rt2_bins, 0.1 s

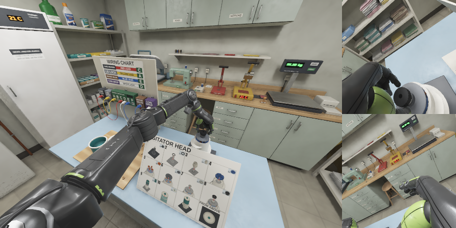R 442 -366 470, 40 83 -38, 90 -44 -4, 96, tips 15 -12 123, 21 106 124, 4 106 125, -13 107 122, -28 104 102. L 632 69 219, 0 -1 -100, -8 100 -1, 27, tips 15 -17 125, 15 -76 125, 7 -43 72, -10 -40 63, -21 -39 57. Base. Camera 105 34 647, 77 35 -53, 41 -91 0

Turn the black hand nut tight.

0 128 128 128 128 128 128 0 128 128 128 128 128 128 128 128 128 128 128 128 128 128 128 128 128 128 128 128 136 183 128 128 128 128 128 128 128 128 128 128 128 128 128 128 129 128 128 128
